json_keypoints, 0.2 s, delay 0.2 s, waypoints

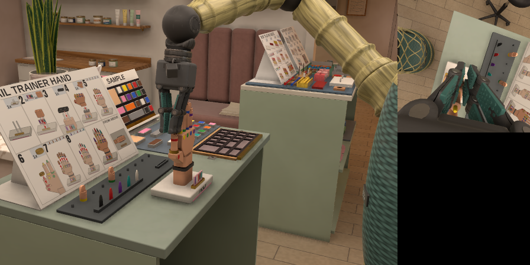R 641 -22 191, 4 21 -98, 99 -16 1, 8. Camera 367 899 481, 21 -93 -30, -97 -23 2
{"arm": {"points": [636.3, -47.4, 308.2, 627.5, -19.8, 190.9, 655.1, -24.3, 191.1]}}

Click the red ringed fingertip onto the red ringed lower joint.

{"arm": {"points": [638.0, -42.0, 304.8, 632.8, -17.9, 187.0, 652.8, -21.4, 187.1]}}
